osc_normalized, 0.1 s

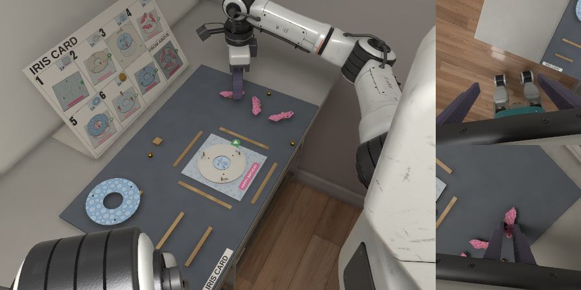R 263 -680 26, 1 0 -100, 4 -100 0, 20. L 357 18 270, 0 0 -100, 0 -100 0, 128. Base. Camera 292 77 718, 2 -63 -77, -100 -1 -2

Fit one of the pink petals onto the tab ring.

[0.003, 0.012, 0.063, 0.000, 0.000, -0.014, 0.71, 0.000, 0.000, 0.000, 0.000, 0.000, 0.000, -1.00, 0.000, 0.000, 0.000]
